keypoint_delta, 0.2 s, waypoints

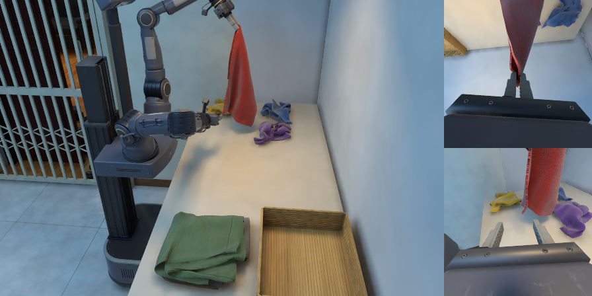R -51 808 1625, 32 31 90, 94 0 -34, 60. L 63 417 1760, 60 77 -23, 36 0 93, 7. Base. Camera 973, -1 52 85, 100 1 0

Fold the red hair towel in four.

R518497557534500492498501496 L500501502503499502499499494 B500500500
